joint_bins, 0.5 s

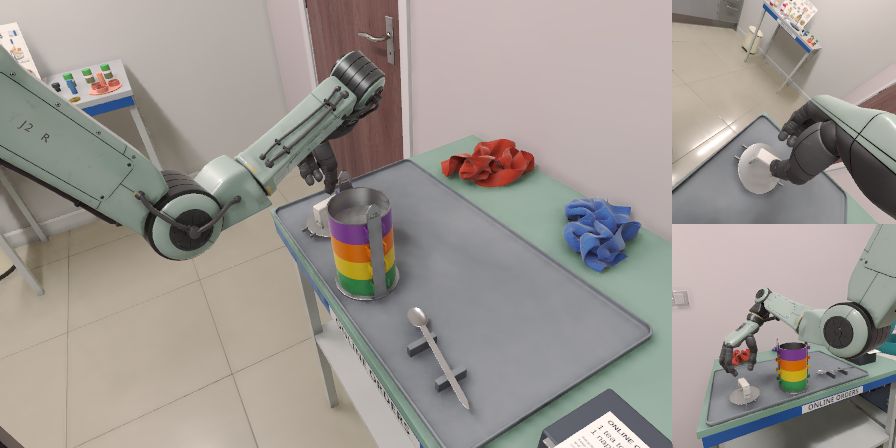R joints 3 22 87 39 -105 -77, 589 99 119, 0 0 -100, 7 100 0, 36, tips 20 29 148, 27 84 150, 5 84 150, -16 85 145. Torso joints 772. Base. Camera 130 -539 604, 48 63 -61, 73 -67 -12

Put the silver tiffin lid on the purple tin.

128 129 117 127 132 119 79 128 128 128 128 128 128 128 128 128 128 128 128 128 128 128 128
